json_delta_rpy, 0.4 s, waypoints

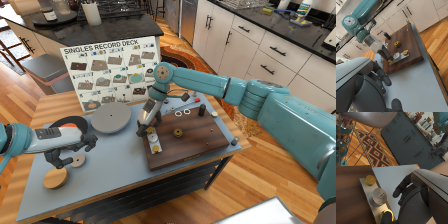R 468 -59 90, 0 1 -100, -49 87 1, 21, tips 17 22 106, 17 72 108, 6 44 74. L 387 151 174, 1 0 -100, -42 91 0, 19, tips 17 -23 106, 17 -70 108, 6 -44 74. Base. Head -18 49. Camera 143 -24 561, 63 -20 -75, -30 -95 0

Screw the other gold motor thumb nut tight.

{"right": {"position": {"x": 14.6, "y": -0.5, "z": -10.0}, "rotation": {"roll": -0.4, "pitch": -0.1, "yaw": 10.3}, "thumb": {"thumb_x": -0.1, "thumb_y": -0.2, "thumb_z": 0.0}, "index": {"index_x": -0.8, "index_y": 1.0, "index_z": -0.8}, "middle": {"middle_x": 0.0, "middle_y": 0.0, "middle_z": 0.1}}, "left": {"position": {"x": 0.2, "y": -0.5, "z": -0.6}, "rotation": {"roll": 0.0, "pitch": 0.0, "yaw": -0.4}, "grip": 0.19, "thumb": {"thumb_x": 0.0, "thumb_y": 0.1, "thumb_z": 0.0}, "index": {"index_x": 0.0, "index_y": -0.1, "index_z": 0.0}, "middle": {"middle_x": 0.0, "middle_y": 0.2, "middle_z": -0.8}}, "base": {"forward": 0.0, "left": 0.7, "turn_left": 0.0}}
